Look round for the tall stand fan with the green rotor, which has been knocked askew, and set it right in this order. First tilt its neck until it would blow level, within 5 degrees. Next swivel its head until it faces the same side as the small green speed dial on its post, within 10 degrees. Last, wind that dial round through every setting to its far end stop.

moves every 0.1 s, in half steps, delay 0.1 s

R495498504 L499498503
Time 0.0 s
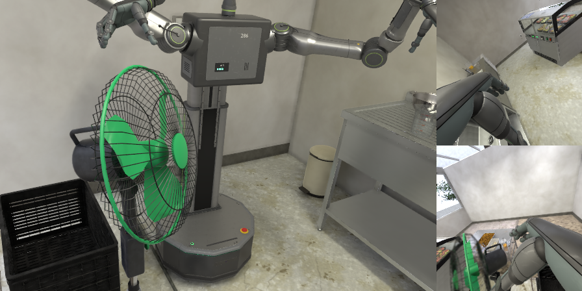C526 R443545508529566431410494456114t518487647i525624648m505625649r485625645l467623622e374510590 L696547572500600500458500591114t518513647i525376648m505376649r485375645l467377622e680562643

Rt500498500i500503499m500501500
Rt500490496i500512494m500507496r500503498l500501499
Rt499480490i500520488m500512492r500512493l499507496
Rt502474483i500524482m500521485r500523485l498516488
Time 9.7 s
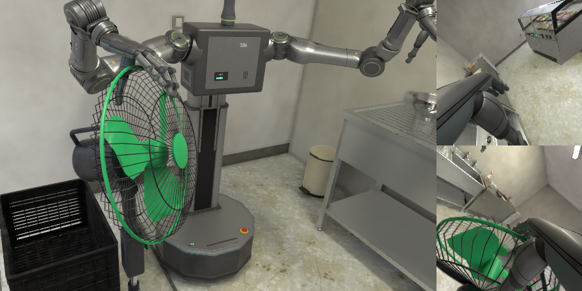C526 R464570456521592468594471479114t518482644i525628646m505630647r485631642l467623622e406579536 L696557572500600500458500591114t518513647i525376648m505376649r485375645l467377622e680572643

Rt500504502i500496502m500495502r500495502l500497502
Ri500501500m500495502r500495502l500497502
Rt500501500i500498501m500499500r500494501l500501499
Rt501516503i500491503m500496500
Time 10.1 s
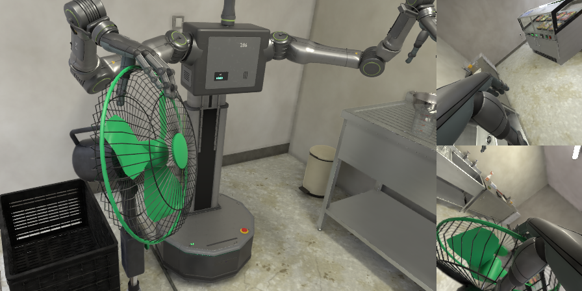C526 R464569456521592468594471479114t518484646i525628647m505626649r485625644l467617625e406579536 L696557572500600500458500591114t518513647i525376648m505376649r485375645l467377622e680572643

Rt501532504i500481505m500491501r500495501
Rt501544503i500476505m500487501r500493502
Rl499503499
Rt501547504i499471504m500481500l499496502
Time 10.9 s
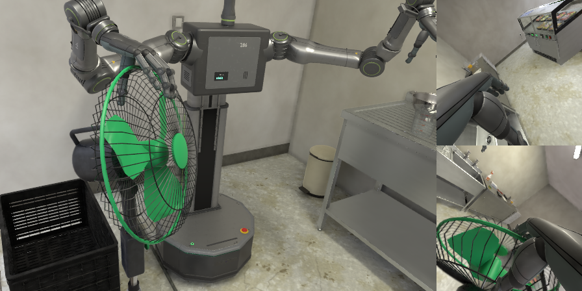C526 R464569456521593468594472480114t518487647i525625648m504625649r485624645l467615627e406579535 L696557572500600500458500591114t518513647i525376648m505376649r485375645l467377622e680572643

Rl500501500
R502502506
R509504508496500501500
R519506512496500506500
R530508519493500511500
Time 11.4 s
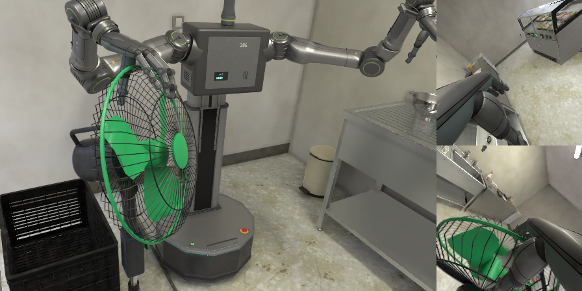C526 R465569457519593467594473480114t518487647i524625648m504625649r485624644l467615627e406579535 L696557572500600500458500591114t518513647i525376648m505376649r485375645l467377622e680572643

R541512526490500514500
R546516529489500517500
R548518530488500519500
R548522530488500519500
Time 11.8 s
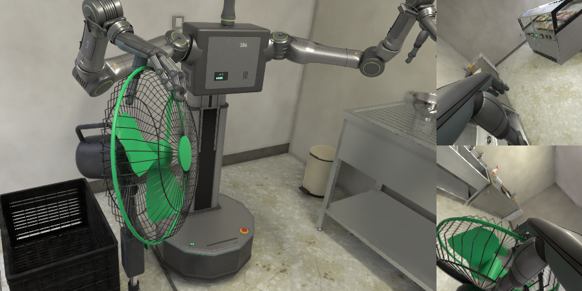C526 R471571460510592462596481481114t518487647i525625648m504625649r485624644l467615627e408582534 L696557572500600500458500591114t518513647i525376648m505376649r485375645l467377622e680572643

R548524530488500519500
R548526530488500519500
R546526529488500519500
R546528529488500519500
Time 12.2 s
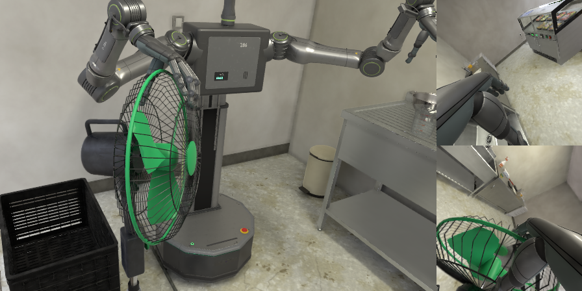C526 R478575464499590456598492482114t518487647i525625648m505625649r485624644l467615627e414587532 L696557572500600500458500591114t518513647i525376648m505376649r485375645l467377622e680572643

R538526525489500517500
R531522521492500513500
R520520514494496508500
R508518510497492503500
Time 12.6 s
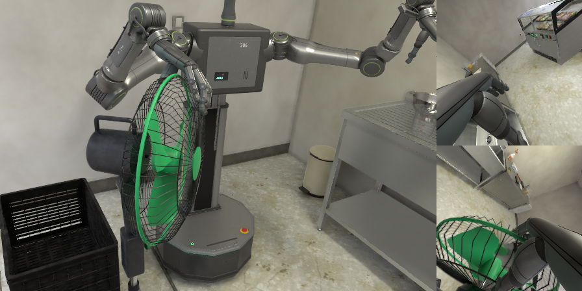C526 R484578468491587451598500482114t518487647i525625648m505625649r485624644l467615627e419591530 L697557572500600500458500591114t518513647i525376648m505376649r485375645l467377622e680572643

R500522506498486501500
R494526506499480498500
R492532507499474498500t500548504r501493502
R491536510501470497500t501549504i501471505m502482501
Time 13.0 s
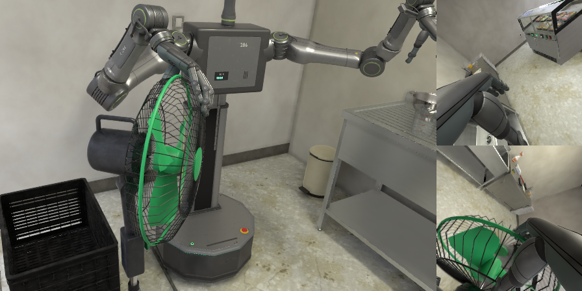C526 R484579469493586449599502488114t518487647i522625648m503624649r484623645l467615627e418592531 L697557572500600500458500591114t518513647i525376648m505376649r485375645l467377622e680571643

R490538508501472497500
R489538506503474497500
R492536501503478497500
hold
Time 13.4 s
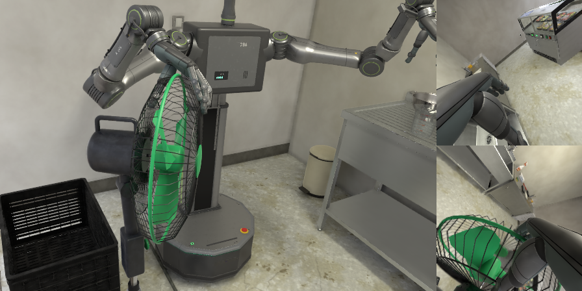C526 R483579471497585448600502497114t518486647i521624648m501624649r484623645l467614627e415591533 L697557573500600500458500591114t518513647i525376648m505376649r485375645l467377622e680572643

hold
hold
R493536498505484496500
R489536504505480496500
R481534513505472496500
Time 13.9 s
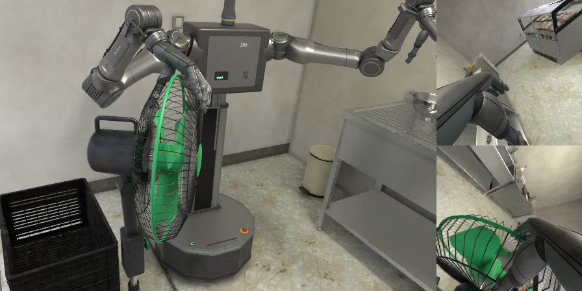C526 R482579472498585448600502499114t518486647i521624648m501624649r484623645l467614627e413591533 L697557572500600500458500591114t518513647i525376648m505376649r485375645l467377622e680572642

R475534519505466496500
R470532523503462497500
R468532524503462497500r502495501
R467532522505460496500
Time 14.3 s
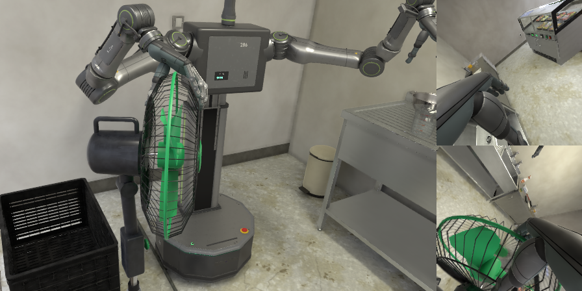C526 R479579477505585448599502513114t517486647i521625648m501624649r484623645l467614627e406589537 L697557572500600500458500591114t518513647i525376648m505376649r485375645l467377622e680572643

R467532520505460496500
R469532519505460496500
R468532517503462497500
R465532516505462496500
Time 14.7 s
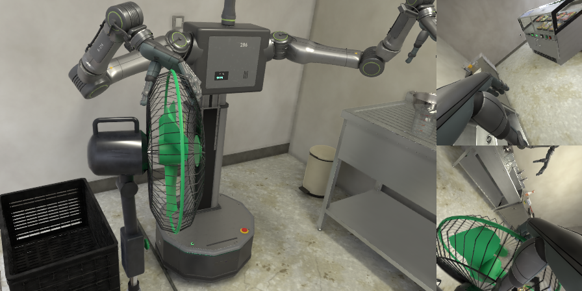C526 R475579481514585450596502529114t517486647i521625648m501624649r484623645l467614627e400586540 L697557572500600500458500591114t518513647i525376648m505376649r485375645l467377622e680572642

R465532516505460496500
R465530514506460498500
R464530512504460499500
R467530509504464499500
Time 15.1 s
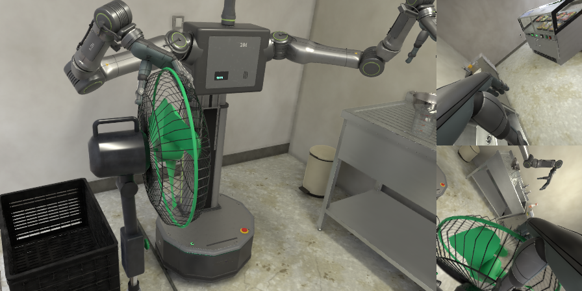C526 R470579484522585453589502545114t517486647i521625648m501624649r484623645l467614627e396584543 L697557572500600500458500591114t518513647i525376648m505376649r485375645l467377622e680572642

R471530508505468496500
R478530503505474496500
R484532501506478498500
hold
